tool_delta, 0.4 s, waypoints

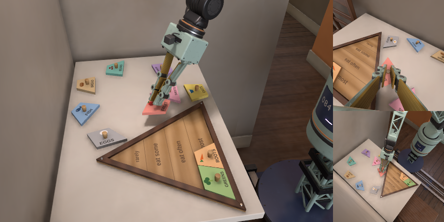R -28 604 781, -42 87 -25, -54 -2 84, 14. Camera 698, 0 65 76, 100 0 0

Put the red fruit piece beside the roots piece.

R459358479522500467486
